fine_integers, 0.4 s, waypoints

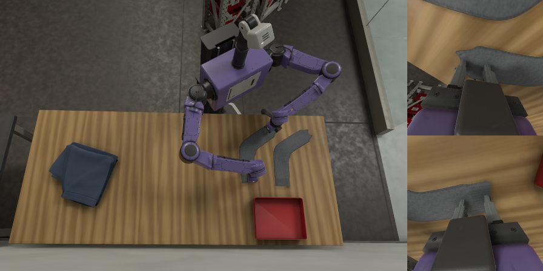R 520 -181 815, 0 0 -100, 86 -51 0, 41. L 361 83 816, 0 0 -100, 7 -100 0, 41. Base. Camera 590 -581 2274, -26 20 -94, 53 85 4
51995,-18102,81491,-27297,-15494,34,4120,36119,8284,81581,-31367,-1034,-56,4060,0,0,0

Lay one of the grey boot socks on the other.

51288,-17671,81374,-27309,-15492,25,1971,36236,7464,81466,-31363,-1032,-54,2002,18,0,5
